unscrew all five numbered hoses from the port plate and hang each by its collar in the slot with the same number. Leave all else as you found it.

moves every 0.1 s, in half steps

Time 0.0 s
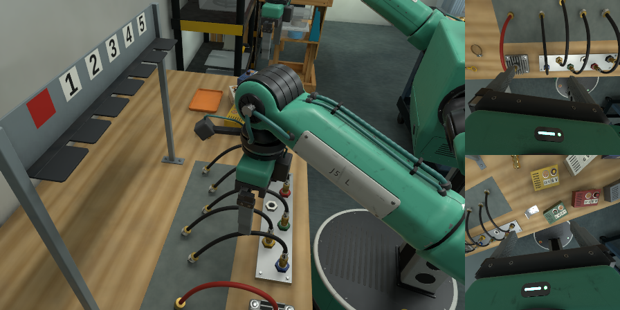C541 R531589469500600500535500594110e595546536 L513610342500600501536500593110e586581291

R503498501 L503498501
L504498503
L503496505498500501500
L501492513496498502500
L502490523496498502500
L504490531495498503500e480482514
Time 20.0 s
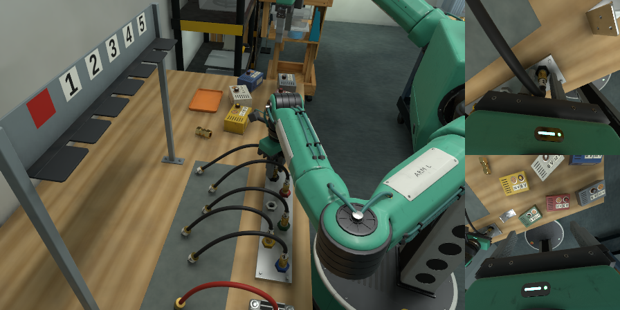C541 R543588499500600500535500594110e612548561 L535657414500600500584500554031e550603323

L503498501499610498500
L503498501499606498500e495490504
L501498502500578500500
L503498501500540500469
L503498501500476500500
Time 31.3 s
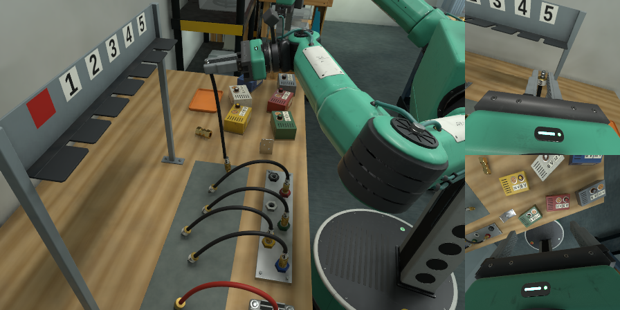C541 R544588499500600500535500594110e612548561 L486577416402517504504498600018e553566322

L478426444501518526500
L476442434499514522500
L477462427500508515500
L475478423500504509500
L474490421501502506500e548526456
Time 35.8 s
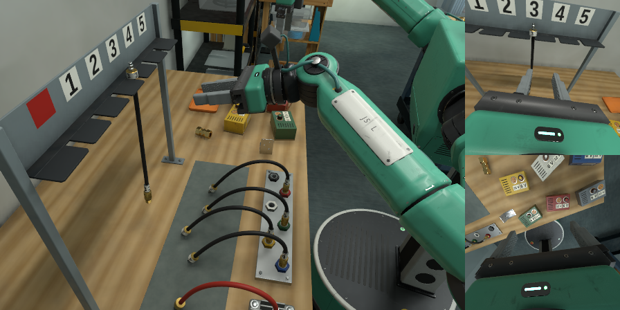C541 R543588499500600500535500594110e612548561 L487579385407529522524506597040e582583293

L555550518486508465500e494484507
L555548518487508467500
L555550518487506467500
L554548517487506467500
L556548516486508465500
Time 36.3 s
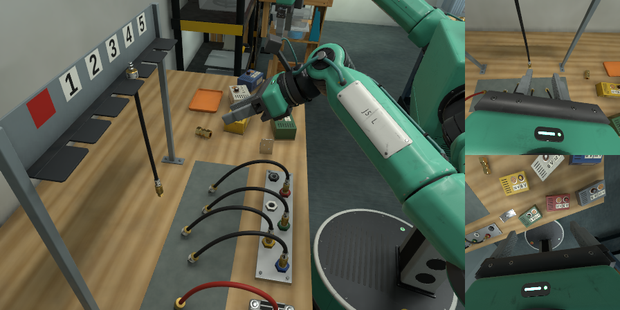C541 R544588499500600500535500594110e612548561 L500592389421557522532509594040e580580294

L557548518486508465500
L557548518487508467500
L559550517487508467500
L560548516487506467500
L558546515487506467500e479478516
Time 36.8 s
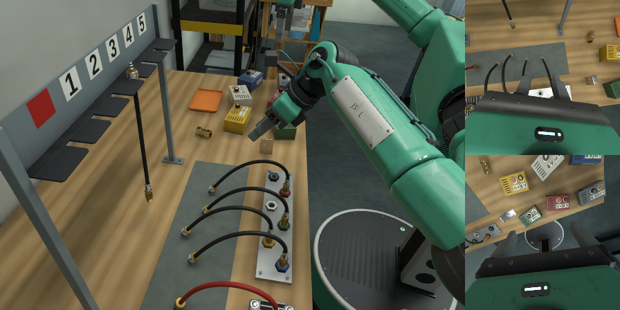C541 R543588499500600500535500594110e612548561 L517608394448584517542508590040e575577298

L558548515487508467500
L560550514487508467500
L560554516486508465500
L555556514487506467500
L552562513487506467500
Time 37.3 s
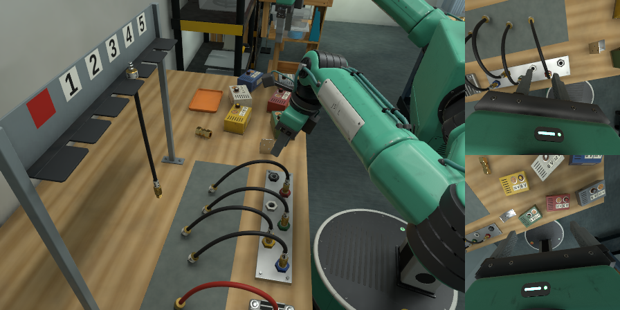C541 R543588499500600500535500594110e612548561 L533623397478597508551505586040e569574303

L552568511487508467500
L544564510487506468500e466494531
L527538505493504481500
hold
L504498500
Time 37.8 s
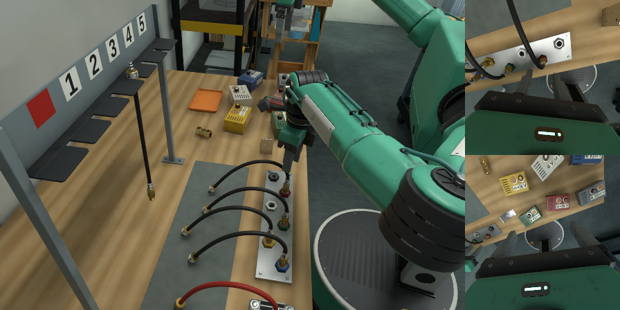C541 R543588499500600500535500594110e612548561 L541636399500600500555500583040e563573309

L503496501500500500500
hold
hold
L503536501500516500500
L501572502499530498500
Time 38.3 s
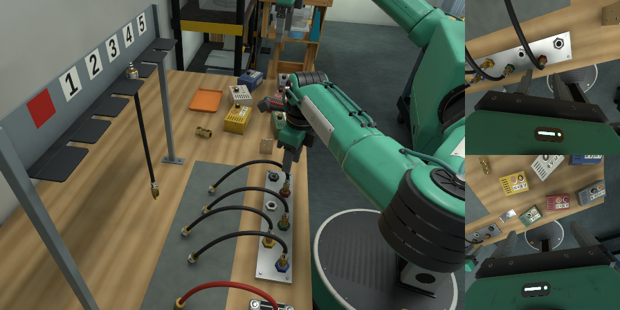C541 R543588499500600500535500594110e612548561 L541637399500600500557500582040e562574309

L501578502499536498500
L501566502500536500492
L503552501501536502500
L503538501501542502493e493506508
L503520501500568500500e494498505
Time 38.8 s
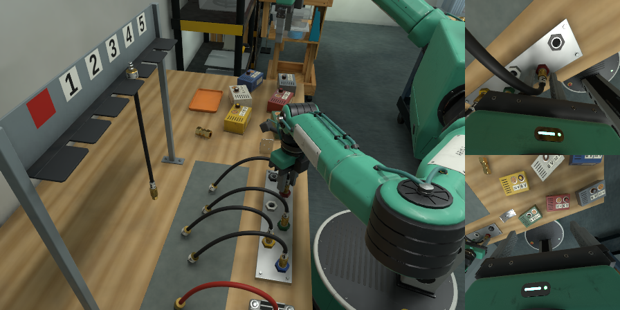C541 R543588499500600500535500594110e612548561 L541656399500600500582500558030e559580311

L503504501500594500500e497498504
L503498501500606500500
L503498501500600500500
L503498501499562498500
hold
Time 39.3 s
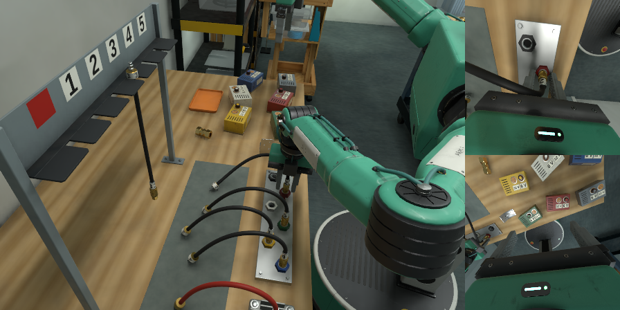C541 R543588499500600500535500594110e612548561 L541657399501600500597499475030e559580311

hold
L503498501499500503500
hold
L503496501500500500500
hold
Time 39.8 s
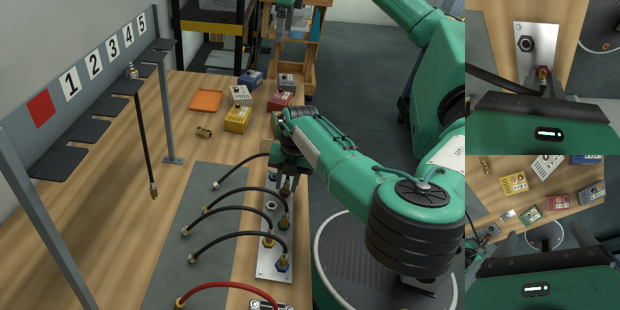C541 R543588499500600500535500594110e612548561 L541657399500600500596500473030e559580311

hold
hold
L503498501499454503470e496494506
L503498501499408503500
L503498501500392500500
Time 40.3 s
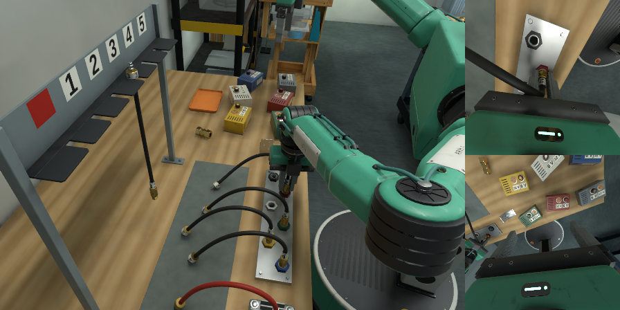C541 R543588499500600500535500594110e612549561 L542657399500600500600500497017e559580311

L501498502501390502500e497498504
L501498502501390502500
L501498502501390502500
L501498502501390502500e497500504
L501498502501390502500
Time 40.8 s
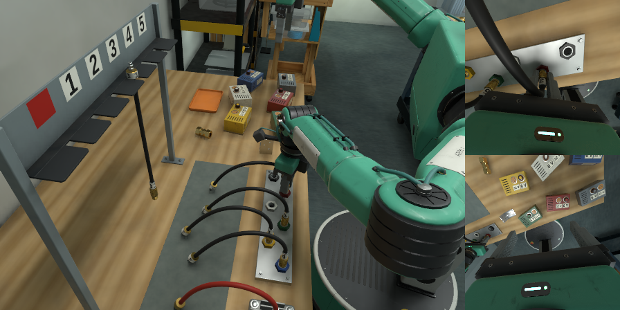C541 R543588499500600500535500594110e612548561 L541657399501600500543500590017e559580311

L502498504499392503500
L502498504499390503500e495500504
L502498504499390503500
L502498504499390503500
L502498504499392503500e496498502
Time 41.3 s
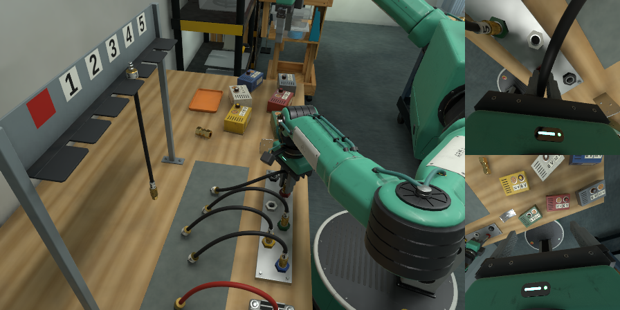C541 R543588499500600500535500594110e612548561 L541657399501600500443500582017e559581311

L502498504499396503500
L502498504499422503500
R503500501 L502498504501460502513
L502498504500524500500e497496504
L502500504500582500500
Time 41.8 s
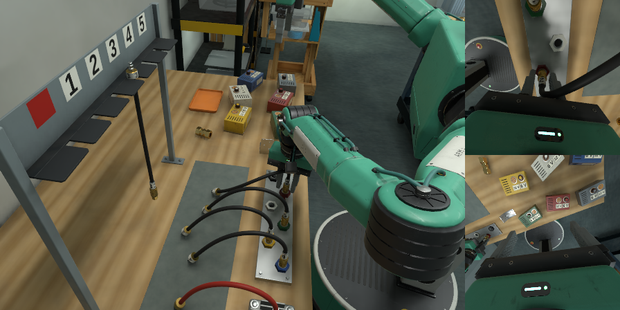C541 R544589499500600500535500594110e612548561 L541657399500600500412500548030e559580311

L503498501500604500500e497498504
L502498499500608500500
L503500501500610500500
R504500503 L503500501499608498500e497496504
L503498501499608498500
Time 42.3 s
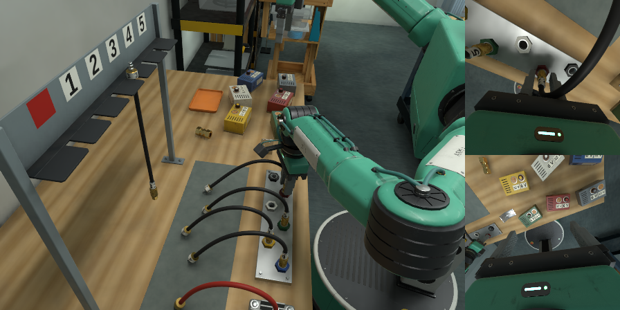C541 R544589499500600500535500594110e612548561 L541657399500600500495500600030e559580311

L503496501500610500500
L503498501500608500500e497496504
L502498499499608498500
L501498502497610499500
L503498501500608500500e497498504
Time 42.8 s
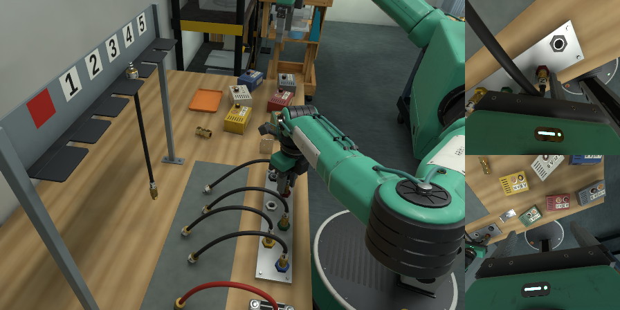C541 R544588499500600500535500594110e612548561 L541657399500600500584500554030e559580311

L503498501500610500500
L503498501500604500500
L503498501500578500500e497498504
L503498501498540501470
R503498501 L503498501498476501500
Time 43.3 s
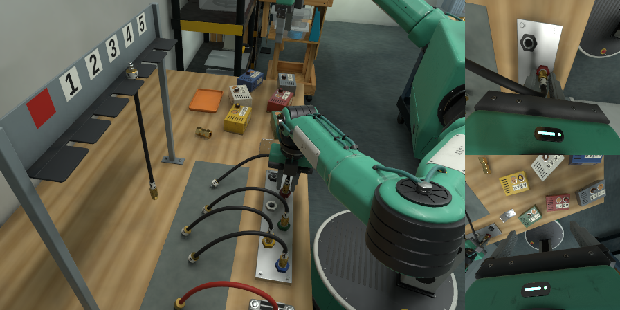C541 R544588499500600500535500594110e612548561 L541657399500600500598500480026e559579311

L501498502501420502500
L501498502501394502500e497498504
L501500502500388500500
L501500502501390502500
L503500501499392503500e497500504
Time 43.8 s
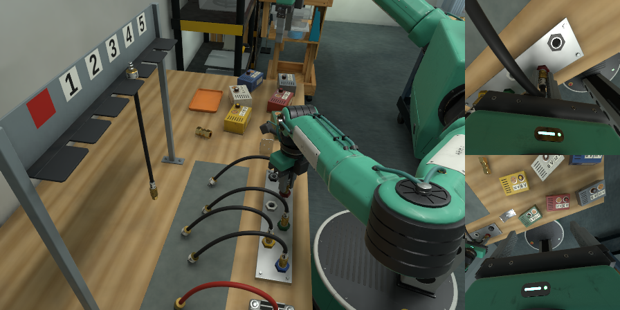C541 R544588499500600500535500594110e612548561 L541657399501600500576499565017e559580311

L503500501499392503500
R503498501 L503500501501390502500
L504500503501390502500e496498506
L504500503499390503500
L504500503499390503500
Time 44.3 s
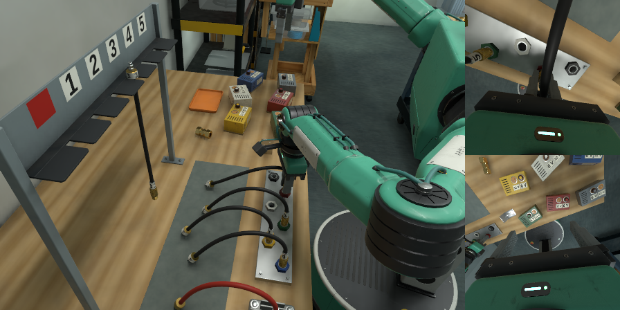C541 R543588499500600500535500594110e612548561 L541657399501600500492500600017e559580311

L504500503501392502500e497502504
L502500504501392502500
L502500504501398502500
L502500504501422502500
L502500504501452502500e496496506
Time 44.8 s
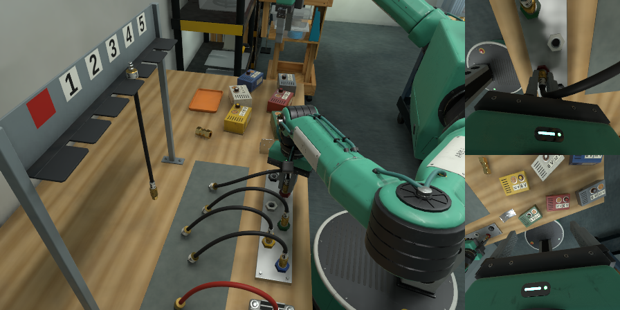C541 R544588499500600500535500594110e612548561 L541657399501600500410501543017e559581311

L502500504501478502500
L502500504500494500500
hold
hold
L503500505500546500513
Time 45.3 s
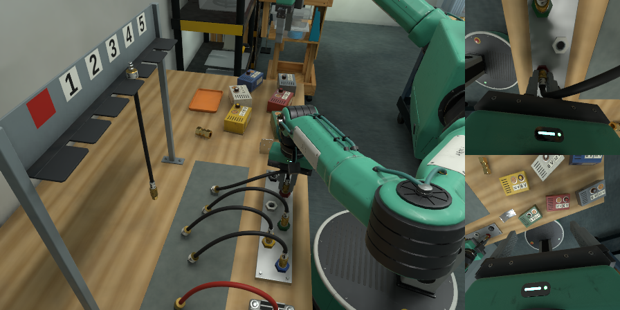C541 R544588499500600500535500594110e612548561 L541657399501600500406501533017e559580311

L503500505500594500500
L502500504500610500500e496498506
L503500501500610500500
L503498501500610500500
L502498499499610498500e496496502
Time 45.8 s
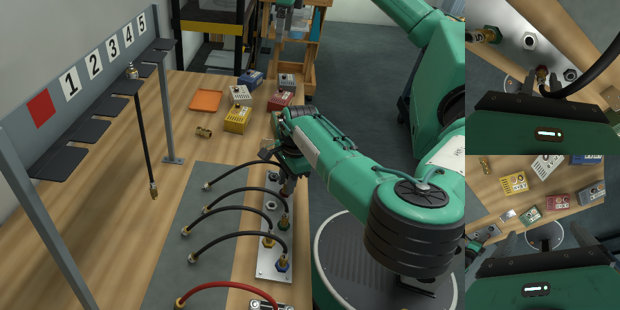C541 R543588499500600500535500594110e612549561 L541657400500600500475500597030e559581311

L502498499499610498500
L503498501500608500500
R504500503 L503498501500608500500e499496503
L503498501499608498500
L503498501499610498500
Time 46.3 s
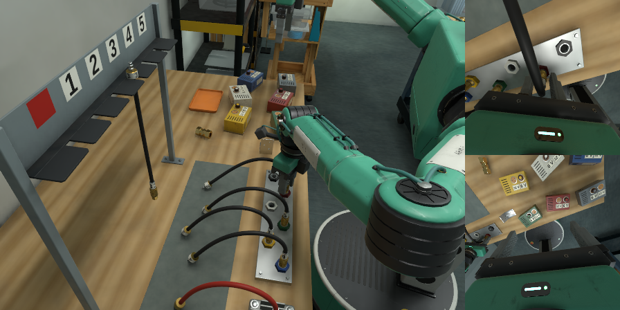C541 R544589499500600500535500594110e612549561 L541657399500600500571500570030e559580311

L503498501500610500500e497498504
L501498502500610500500
L501498502500604500500
L503498501500578500500
L503496501500540500470e497496504
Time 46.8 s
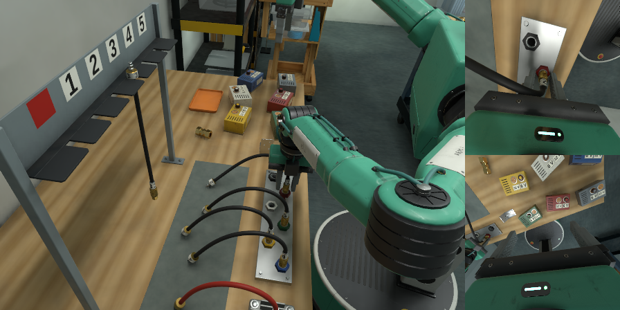C541 R544588499500600500535500594110e612548561 L541657399500600500599500488030e559580311

L503498501498476501500
L501498502499418503500
L501498502501394502500e499496503
L501498502501392502500
L503498501499392503500
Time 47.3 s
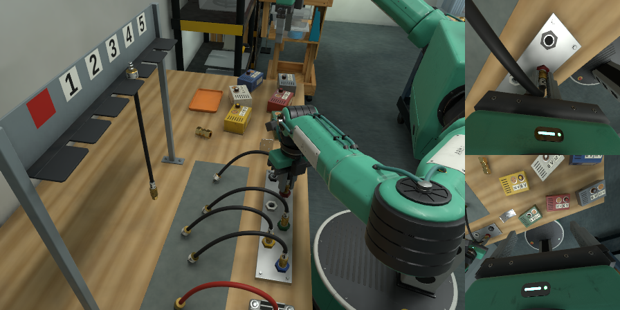C541 R544589499500600500535500594110e612549561 L541657399501600500593499538017e559580311

L503498501499390503500e496500502
L503498501501390502500
L503498501501390502500
L503498501499390503500e496498506
L504498503499390503500
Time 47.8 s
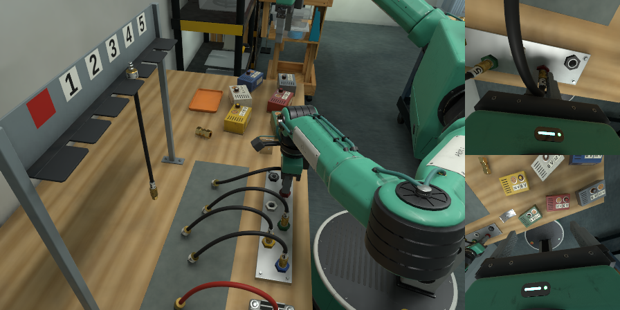C541 R544588499500600500535500594110e612548561 L541657399501600500503500600017e559580311

L504498503499390503500
L504500503499390503500e495498504
L504500503501392502500
L502500504500396500500
L502500504500422500500
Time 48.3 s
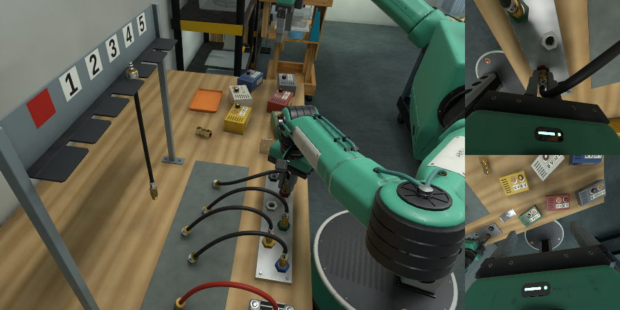C541 R544588499500600500535500594110e612549561 L541657399500600500422500562017e560581311

L503500505501458502513
L503500505500522500500e494492507
L502500504500580500500
L502498499500606500500
L504498498500610500500e498500501
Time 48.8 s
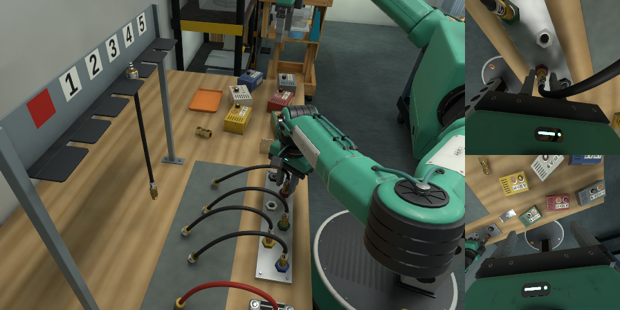C541 R544589500500600500535500594110e612549561 L541657400500600500438500578030e559581311

L503498501500610500500
L501498502499610498500
L501498502499610498500e496496506
L501498502500610500500
L503498501500608500500
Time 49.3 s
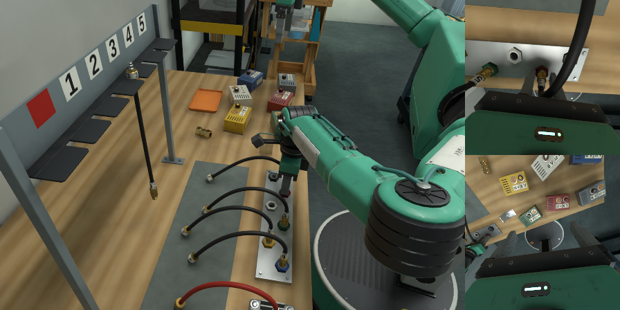C541 R543589499500600500535500594110e612549561 L541657400500600500537500593030e559580311

L504498498499608498500e497496504
L502498499497608499500
L503498501500610500500
L504498503500610500500e497496504
L503498501500604500500
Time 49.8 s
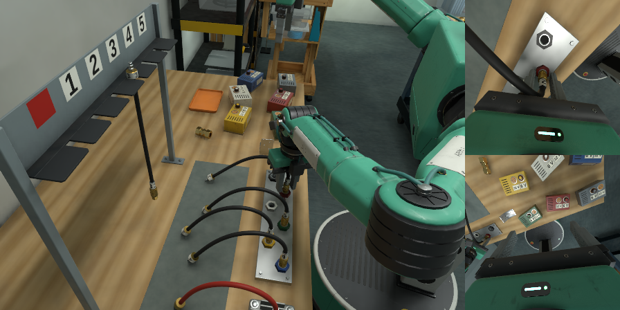C541 R543588499500600500535500594110e612549561 L541657399501600500597499526030e559580311

L503498501500580500500
L503498501500548500500
L503498501498522501500
hold
hold
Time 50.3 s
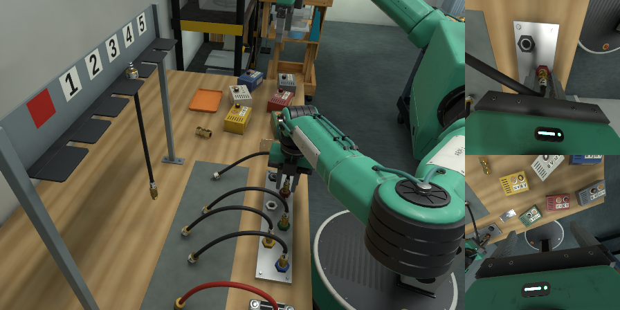C541 R544588499500600500535500594110e612549561 L541657399500600500596500473030e559580311

L503498501500500500500
hold
L503498501500476500470
L503498501500430500500e496494506
L503498501499400503500
